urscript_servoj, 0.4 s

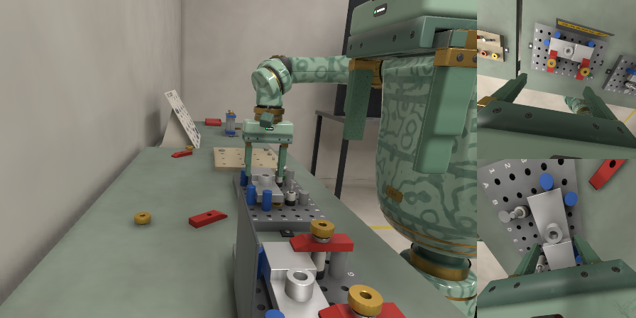R joints 95 27 -96 106 117 -101 22, 441 -78 62, 0 0 -100, 100 -1 0, 67. L joints 118 69 -93 113 148 -127 90, 420 343 224, -1 -1 -100, 0 -100 1, 110. Torso joints 309. Base. Camera 582 597 269, -11 -96 -25, -99 10 6
servoj([1.6665, 0.4633, -1.6793, 1.8570, 2.0338, -1.7561, 0.3857]) # right
rq_move(100) # right
servoj([2.0615, 1.2082, -1.6204, 1.9748, 2.5890, -2.2155, 1.5721]) # left
rq_move(0) # left
set_torso([0.309])
set_base([0.000, 0.000, 0.0000])

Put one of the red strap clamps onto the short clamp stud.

servoj([1.7675, 0.3221, -1.6939, 1.6280, 2.1636, -1.7691, 0.5692]) # right
rq_move(158) # right
servoj([2.0612, 1.2081, -1.6202, 1.9734, 2.5887, -2.2155, 1.5709]) # left
set_base([0.000, 0.000, -0.0001])
